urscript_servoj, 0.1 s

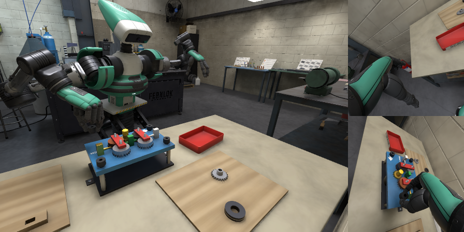R joints 141 116 -110 118 102 -83 -31, 355 -432 149, 1 -1 -100, 79 61 0, 9, tips 15 30 124, 15 62 126, 7 45 62, -10 43 56, -22 41 50. L joints 90 78 -45 139 85 -97 57, 378 228 252, 1 0 -100, -100 0 -1, 96, tips 15 12 123, 21 -106 124, 4 -106 125, -13 -107 122, -28 -104 102. Torso joints 230. Base. Camera 828 -694 383, -51 78 -36, 83 55 3
servoj([2.4585, 2.0292, -1.9217, 2.0622, 1.7826, -1.4526, -0.5375]) # right
rq_move(231) # right
set_thumb([0.015, 0.030, 0.124]) # right
set_index([0.015, 0.062, 0.126]) # right
set_middle([0.007, 0.045, 0.062]) # right
set_ring([-0.010, 0.043, 0.056]) # right
set_little([-0.022, 0.041, 0.050]) # right
servoj([1.5776, 1.3563, -0.7901, 2.4257, 1.4757, -1.6881, 1.0012]) # left
rq_move(0) # left
set_thumb([0.015, 0.012, 0.123]) # left
set_index([0.021, -0.106, 0.124]) # left
set_middle([0.004, -0.106, 0.125]) # left
set_ring([-0.013, -0.107, 0.122]) # left
set_little([-0.028, -0.104, 0.102]) # left
set_torso([0.230])
set_base([0.000, 0.000, 0.0000])

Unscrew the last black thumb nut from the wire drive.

servoj([2.4225, 2.1151, -1.9184, 2.1393, 1.6734, -1.3935, -0.4120]) # right
rq_move(255) # right
set_thumb([0.017, 0.050, 0.117]) # right
set_index([0.019, 0.040, 0.118]) # right
set_ring([-0.010, 0.043, 0.055]) # right
set_little([-0.021, 0.042, 0.051]) # right
servoj([1.5809, 1.3529, -0.7888, 2.4240, 1.4766, -1.6922, 1.0015]) # left
set_torso([0.229])
set_base([0.000, 0.000, -0.0005])
